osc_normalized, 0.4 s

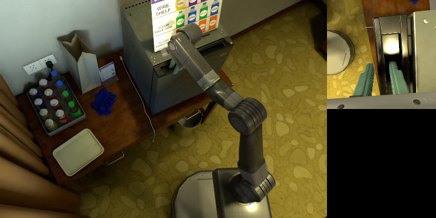R 564 359 1267, -7 16 -98, 91 41 1, 25. Base. Camera -70 536 2343, 38 -10 -92, -6 -99 9

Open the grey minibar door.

[-0.004, -0.007, 0.006, 0.000, 0.000, 0.000, 0.55, 0.000, 0.000, 0.000]
